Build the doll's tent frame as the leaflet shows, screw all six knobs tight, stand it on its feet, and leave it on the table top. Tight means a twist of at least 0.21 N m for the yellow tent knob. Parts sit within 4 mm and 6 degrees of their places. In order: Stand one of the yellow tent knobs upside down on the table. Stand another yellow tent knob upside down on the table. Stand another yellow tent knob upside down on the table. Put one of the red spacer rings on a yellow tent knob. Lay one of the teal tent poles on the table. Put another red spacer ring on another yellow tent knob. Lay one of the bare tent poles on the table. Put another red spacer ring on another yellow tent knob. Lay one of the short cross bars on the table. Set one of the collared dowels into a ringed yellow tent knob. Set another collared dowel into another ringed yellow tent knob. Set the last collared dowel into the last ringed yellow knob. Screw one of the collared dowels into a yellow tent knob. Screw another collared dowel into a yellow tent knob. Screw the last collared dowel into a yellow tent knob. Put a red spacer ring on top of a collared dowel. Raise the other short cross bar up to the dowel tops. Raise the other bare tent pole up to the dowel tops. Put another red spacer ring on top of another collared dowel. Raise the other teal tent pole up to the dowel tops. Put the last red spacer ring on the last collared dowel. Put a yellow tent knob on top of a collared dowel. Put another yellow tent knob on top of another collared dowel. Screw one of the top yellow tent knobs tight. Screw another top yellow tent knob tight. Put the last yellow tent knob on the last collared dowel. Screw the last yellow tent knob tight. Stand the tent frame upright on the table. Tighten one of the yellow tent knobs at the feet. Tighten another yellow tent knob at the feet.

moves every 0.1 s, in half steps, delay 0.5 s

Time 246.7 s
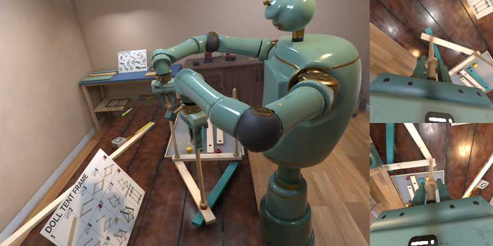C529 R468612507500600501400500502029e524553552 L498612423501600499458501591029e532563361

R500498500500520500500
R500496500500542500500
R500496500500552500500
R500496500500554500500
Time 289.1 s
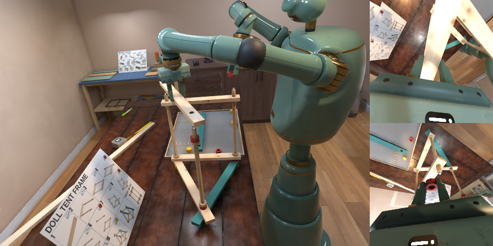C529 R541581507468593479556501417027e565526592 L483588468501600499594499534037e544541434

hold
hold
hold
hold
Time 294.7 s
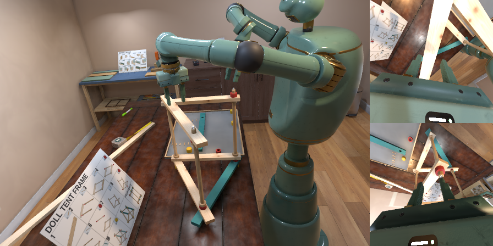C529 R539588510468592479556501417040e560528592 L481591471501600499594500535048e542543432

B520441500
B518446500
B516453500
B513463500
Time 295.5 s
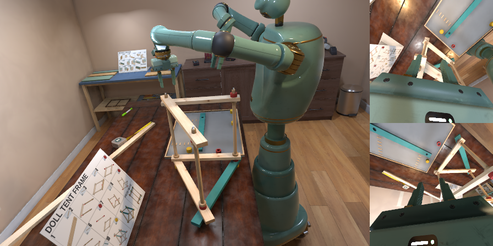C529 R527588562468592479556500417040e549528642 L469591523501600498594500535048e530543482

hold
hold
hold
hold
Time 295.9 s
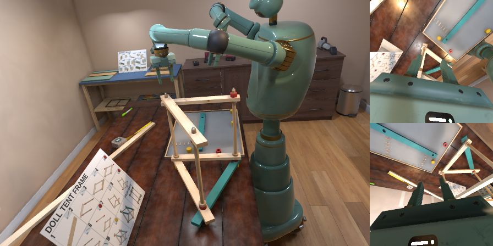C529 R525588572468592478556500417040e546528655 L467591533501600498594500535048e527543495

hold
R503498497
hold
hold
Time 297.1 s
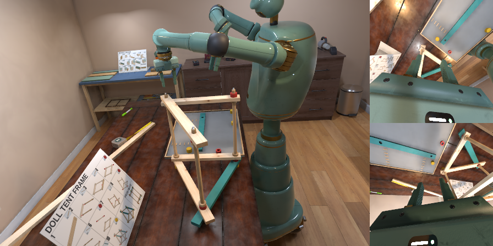C529 R525595568469593479537491407040e544531652 L470599537500600498595500531048e527545494

R498604455470588473500 L543596571502514499500
R498604455470588473500 L541598572500514500500
R498602455472588475500 L541596572501516502500
R498604455472588473500 L543596571501516502500
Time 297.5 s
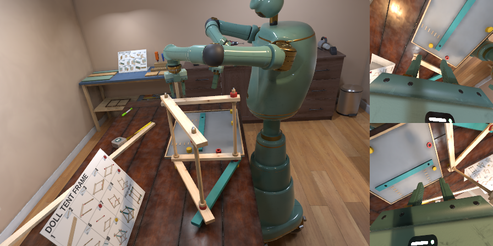C529 R525617558471593476473468409040e535547642 L478620552501600498598500521048e523555496

R497602453472586473500 L542596569502514499500
R497604453473588472500 L542598569502514499500
R498602457473588472500 L540598570501516502500
R499600459475584472500e546594464 L540596568501516502500
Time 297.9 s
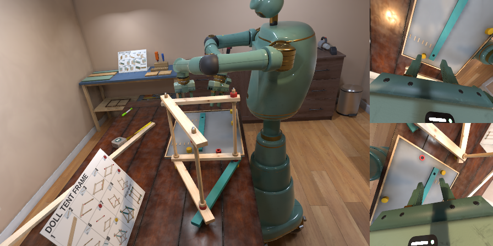C529 R524640548475593474419465453040e531570634 L487641567501600498600500509048e520567505

R500594469481564478500e543572467 L533594557501512502500
R498586480488542487500e540558472 L524592541501508502500
R499574490495520495500 L512582520
R499562496 L502566506
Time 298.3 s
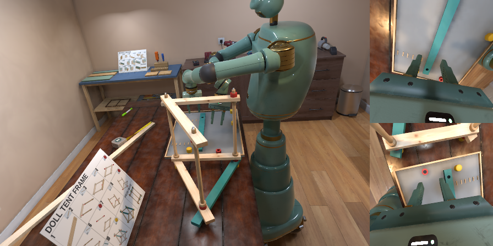C529 R523662538477593472404481519040e536594626 L496662582501600498600499498048e519580518

R500538500 L498538499
hold
hold
hold
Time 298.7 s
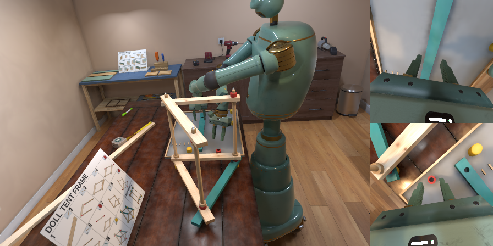C529 R523681532478593470418499557040e545611619 L502682593500600498599500490048e523593532

L500500500500502500500
L500500500
hold
hold
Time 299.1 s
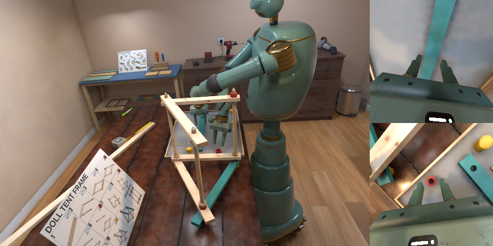C529 R523688532478593470419499558040e549615616 L502689593500600498599500490048e526600535

R499514496 L500514494
R500530492 L499528490
R502532493 L500532492
R501528498 L501530498
R501528502498500501500 L502528501
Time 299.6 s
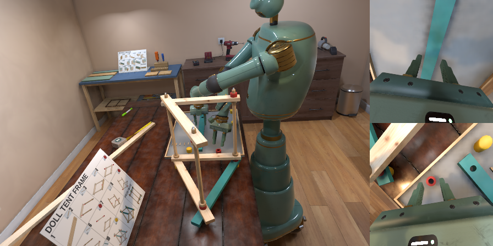C529 R523688532478593470418499558040e549615617 L502689593500600498599500489048e526600535

R502526501 L502526501
R502516499 L500516500
hold
R500500500
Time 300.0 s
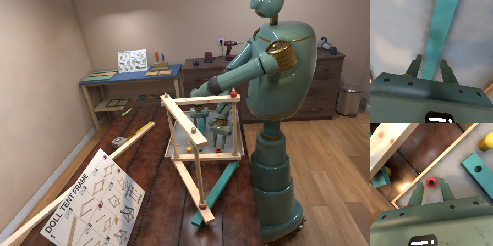C529 R523692531478593470418499558040e551617614 L502694592500600498599500489048e527602536

R501498502500500500460 L500498500502500499460
L500500500502500499460
L502500499500498500460
L502500499500500500490
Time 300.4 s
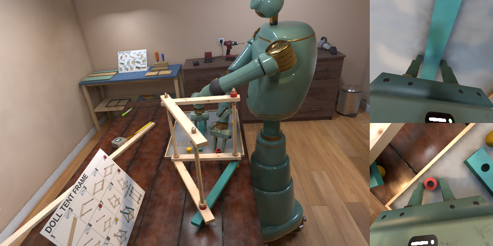C529 R523698531478593470418499558040e554620613 L502699592500600498599500489048e530606538

R500500500 L500500500500500500490
L500500500500500500490
hold
hold
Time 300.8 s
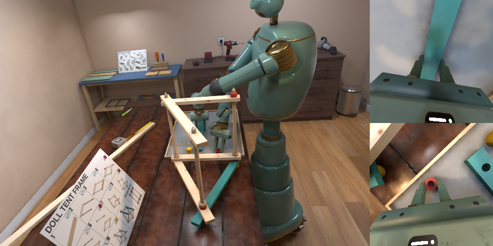C529 R523698531478593470418499558028e553620613 L502699592500600499599500489037e529606537

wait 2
R500474500 L500466500
R501446502 L500430500
R503428518 L500396500
R505428538e451454555 L502378499
R507452571e456462579 L501366502
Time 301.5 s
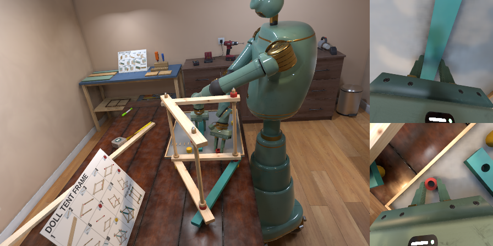C529 R523698531478593470418499558028e554620613 L502699592500600499599500489037e529606537

R512484594 L501366502
R512498588 L502366501e484422480
R508500566 L502366501
R504502536 L502364499
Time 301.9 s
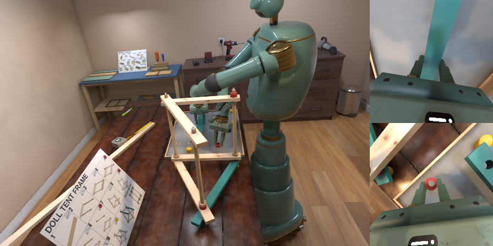C529 R523686533477592469418499558028e549616617 L502683592499600499599501489037e524597533

L499364498
L500364500
L502366499
L502364501
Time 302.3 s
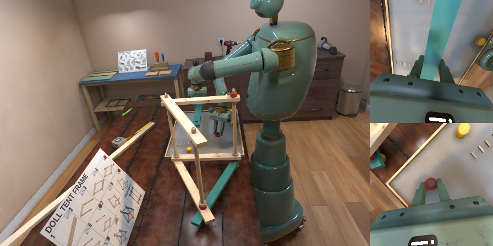C529 R525682551477592469418499558028e542611635 L502655592500600499599500490037e519580527

L501366498
L502368485
L501378468500494500500
L502408449500470500500
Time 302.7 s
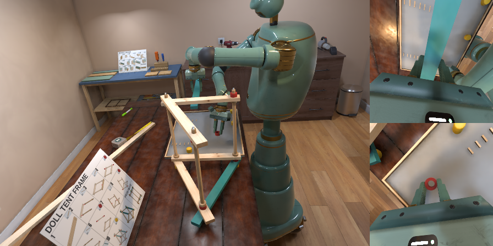C529 R526682553478593470418499558028e542611639 L501627592500600499599500490037e519563524

L504442432500444500500
L503472416498432501500e507494423
L503486401498426499500
L503494393499424498500
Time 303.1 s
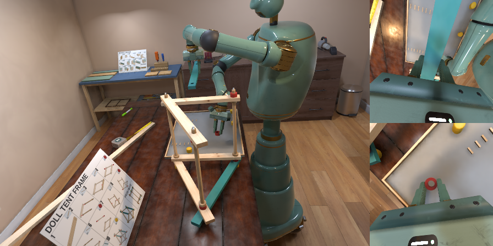C529 R526682553478593470418499558028e542611639 L501600590500600499600500491037e523546522

R502498499 L505498391500426500500
L506498388500424500500
L506498388498424499500
L504500389498424499500
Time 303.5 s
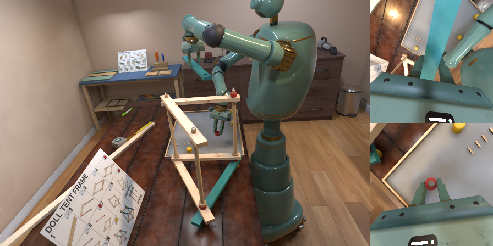C529 R526682553478593470418499558028e542611639 L502589575500600499595501531037e526539510

L504500389499424498500
L504498389500424500500
L506498388498424501500
L506500388498424499500
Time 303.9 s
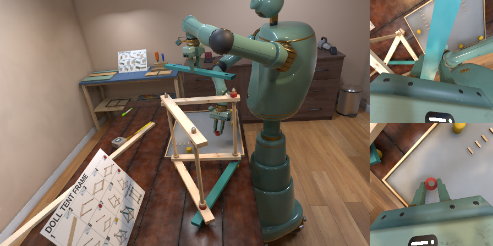C529 R526682553478593470418499558028e542611640 L503588552500600500564500577037e530541489

L504498389498424499500
L503498391498424501500
L505500391498424501500
L506500388500424500500
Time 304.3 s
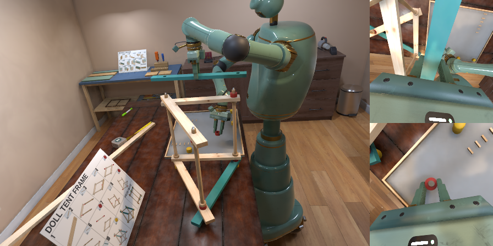C529 R526682553478593470418499558028e542611640 L504589528500600500514500599037e540545470

L505498391500426500500
L504500403498434499500
L503500422498446499500
L502500454498468499500
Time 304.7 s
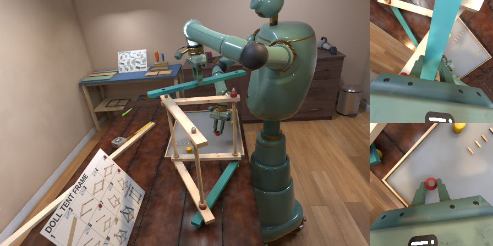C529 R526682553478593470418499558028e542611640 L505589505501600500459501591037e552550457

L500498484498488501500
hold
L501498502
hold
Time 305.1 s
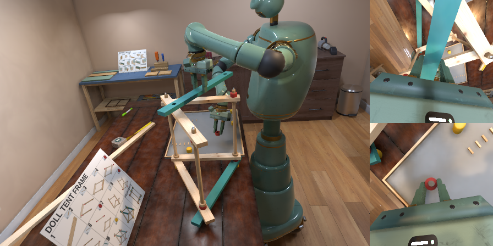C529 R526682553478593470418499558028e542611640 L506589484501600500420501559037e563555449

B497504500
B493511500
B489518500
B486523500
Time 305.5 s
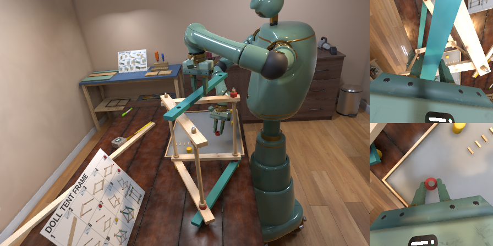C529 R526682553478593470418499558028e542611639 L506589480501600499414501552037e566556447

B483527500
B483528500
B484526500
B486522500
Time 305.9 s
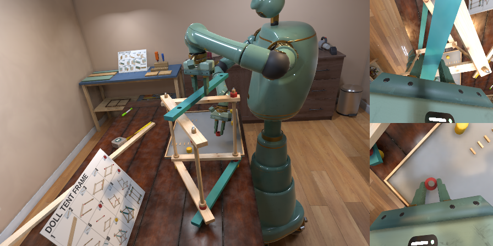C529 R527682551478593469418500558028e543611637 L508589478501600499414502552037e567556445

B490516500
B495509500
hold
hold
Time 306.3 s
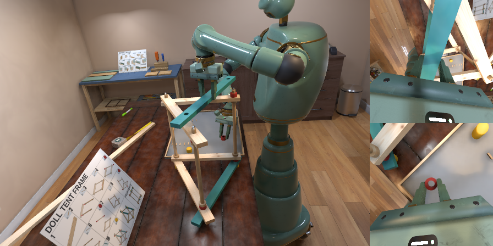C529 R533682538478593470418499558028e548611626 L514589464501600499414501552037e572556433

hold
hold
hold
hold
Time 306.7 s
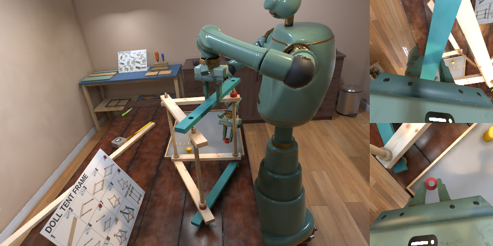C529 R536682532478593470418499558028e552611618 L517589458501600500414501552037e576556426

hold
hold
hold
hold
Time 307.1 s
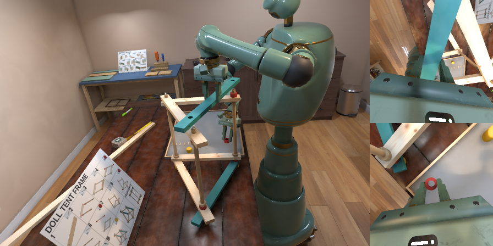C529 R536682532478593470418499558028e552611618 L517589459501600499414501552037e576556426

hold
hold
hold
hold
hold
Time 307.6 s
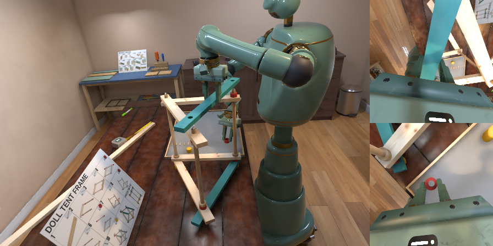C529 R536682532478593470418499558028e552611618 L516589459501600499414501552037e576556426

hold
L504512499
L508524498500498500500
L508524498
L504518499
L502514499
L502512499
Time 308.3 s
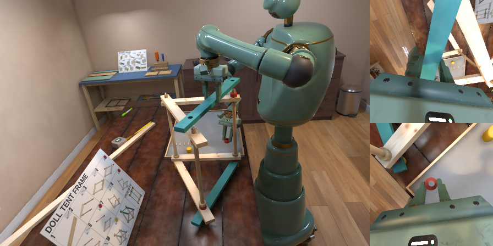C529 R536682532478593470418499558028e552611618 L516589459501600499414501552037e576556426

L502508501
hold
hold
hold
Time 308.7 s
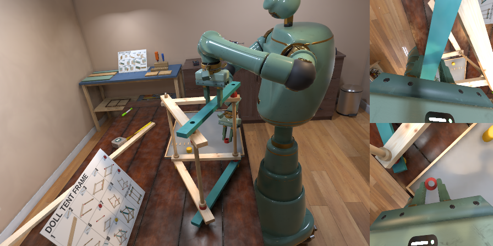C529 R536682532478593470418499558028e552611618 L517594458501600499414501551037e577559425

hold
hold
hold
hold
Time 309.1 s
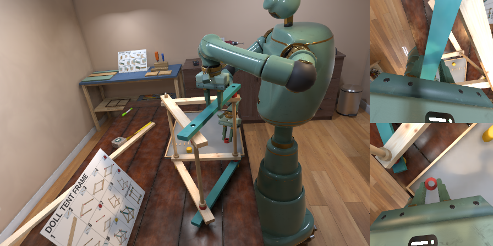C529 R536682532478593470418499558028e552611618 L518596458501600499414501551037e578560425

L501502502
L502508501
L502512501
L501510502
L501506502
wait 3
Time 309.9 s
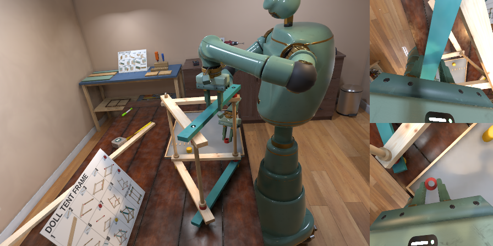C529 R536682532478593470418499558028e552611618 L518597458501600499414501551037e578560424

L502498501500500500511
hold
hold
L500500500
R491486505500502500500 L500488500
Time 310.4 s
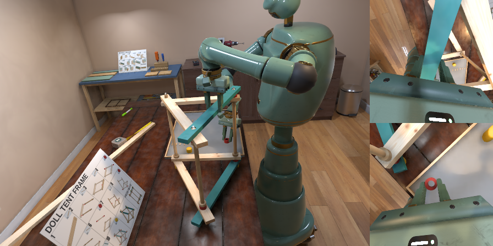C529 R536682532478593470418499558028e552611618 L518599458501600499414501551037e578561424

R477460515500508500500 L500466500
R460432526501514498500 L500448500
R447412534501518498500 L501444502
R440400538501520498500 L501458502
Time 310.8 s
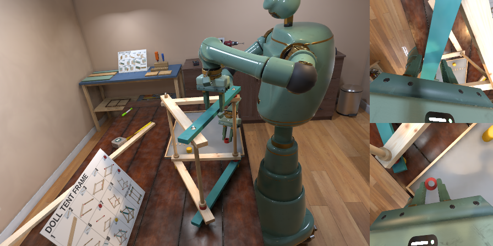C529 R536682532478593470418499558028e552611618 L518598458501600499414501551048e578561424

R436398539502520499500
R436398537502520499500 L502496499
R436396537502520499500
R438398538502520499500
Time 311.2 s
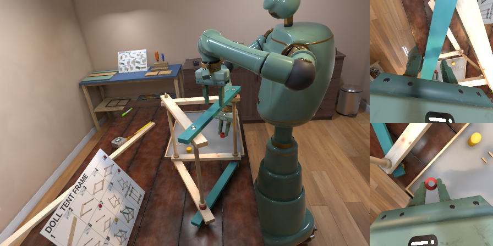C529 R529672536476593472423500564028e550606621 L518591458501600500414501551048e577558425

R438398538502522499500
R436396539500522500500
R438398538500520500500
R438398538501520502500
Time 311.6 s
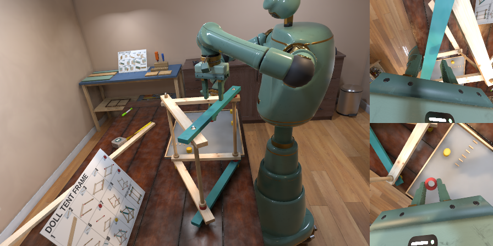C529 R516650544473593476433500574028e545592627 L518587458501600499414501551048e576556426

R436396539501520502500
R436396539501520502500
R438396538501522502500
R438396536501522502500
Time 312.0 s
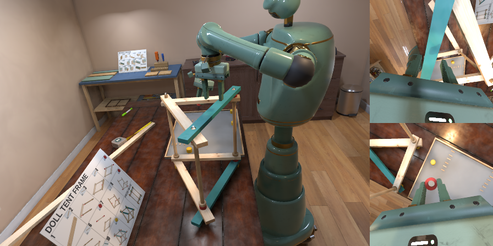C529 R500626553470593482447500585028e543575631 L518587458501600499414501551048e576556426

R438396536501520502500
R443406535499518502500
R456424527499516502500
R470450519501510502500
